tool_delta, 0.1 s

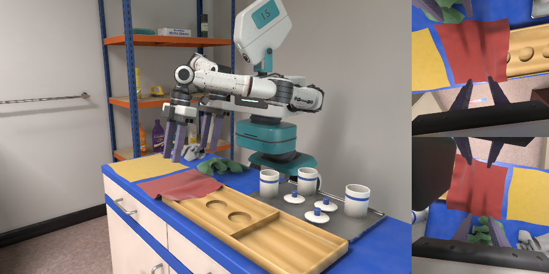R 5 287 1033, -19 97 -14, -61 -1 79, 46. L -113 287 909, -18 97 -14, 61 0 -80, 46. Base. Camera 404, 0 24 97, 100 1 0

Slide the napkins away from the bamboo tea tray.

R503484514500502501498 L494497515500498500498 B500500500
